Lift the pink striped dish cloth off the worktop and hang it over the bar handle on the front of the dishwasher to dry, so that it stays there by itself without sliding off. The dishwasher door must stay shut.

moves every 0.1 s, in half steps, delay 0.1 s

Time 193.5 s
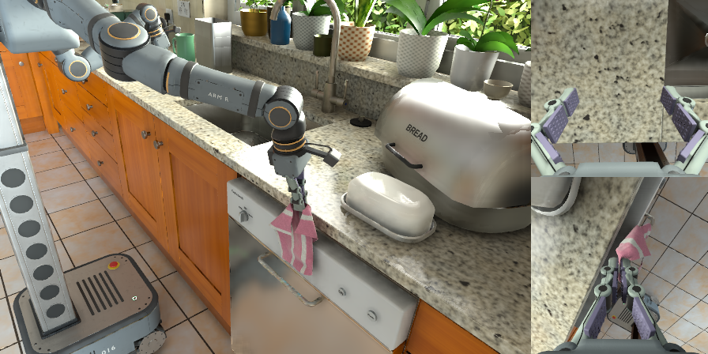C529 R523615431521597512456521413002e435541446 L408600651527594521562500421106e336586596

hold
hold
hold
hold
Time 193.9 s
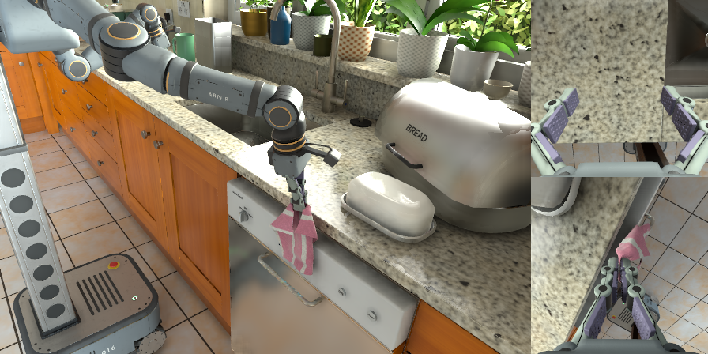C529 R523615431521597512456521413002e435541446 L408600651527594521562500421106e336586596

hold
hold
hold
hold
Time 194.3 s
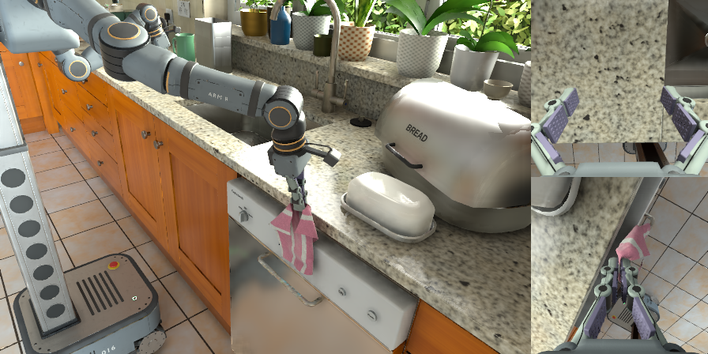C529 R523615431521597512456521413002e435541446 L408600651527594521562500421106e336586596

hold
hold
hold
hold
R496498501
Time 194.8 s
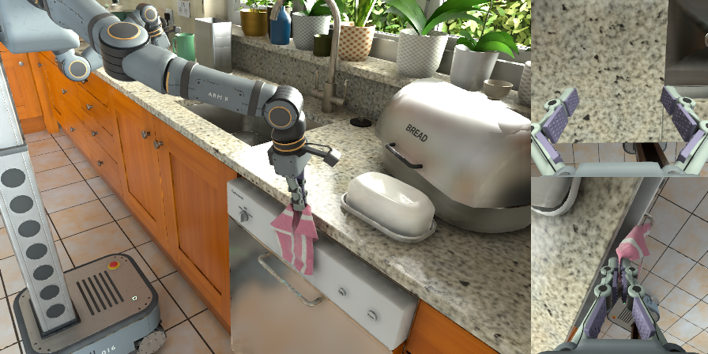C529 R523615431521597512456520413002e435541446 L408600651527594521562500421106e336586596

R496506501e503512504 L498496500e508508503
R496518503e502524502 Le513518506
R496528503e500536500 Le517528510
R496536501e500542502 Le520532511
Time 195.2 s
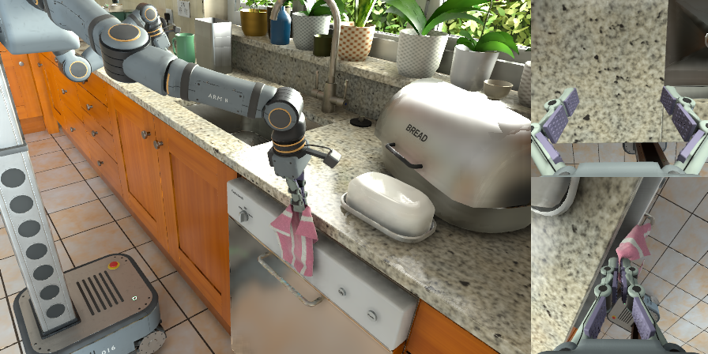C529 R523617431521597512456521413002e435542446 L408600651527594521562500421106e337587596

R496538501e502544502 Le522534513
R494538501e502544502 L496498501e522532513
R494532501e500538502 L496500501e518528512
R496522501e502528502 Le515520508
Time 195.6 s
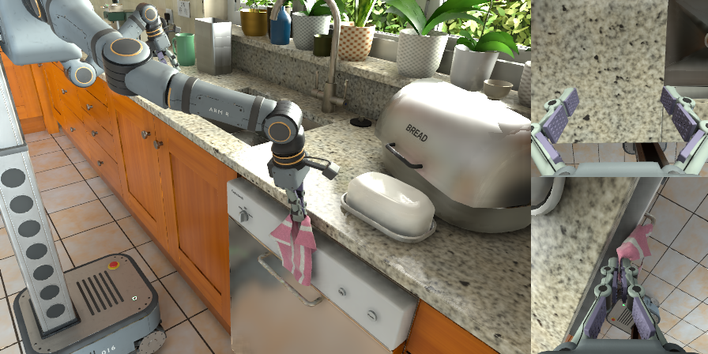C529 R523623431521597512456521413002e435549446 L408600651527594521562500421106e340592598

R496510501
hold
hold
hold
